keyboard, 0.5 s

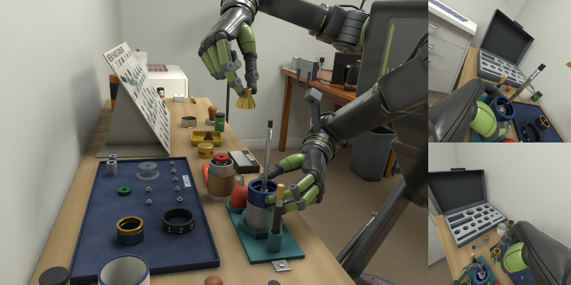R 52 98 517, 34 87 -37, -73 -1 -69, 3, tips 15 35 124, 16 61 125, 7 45 62, -10 42 56, -22 42 51. L 97 275 501, -89 37 -27, -29 -1 96, 47, tips 15 -16 124, 24 -78 125, 7 -79 125, -10 -43 56, -22 -42 50. Base. Camera 350, 1 35 94, 100 -3 0

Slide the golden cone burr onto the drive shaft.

R> d34 f10 s11 x3 ring 0 1 0 L> x15
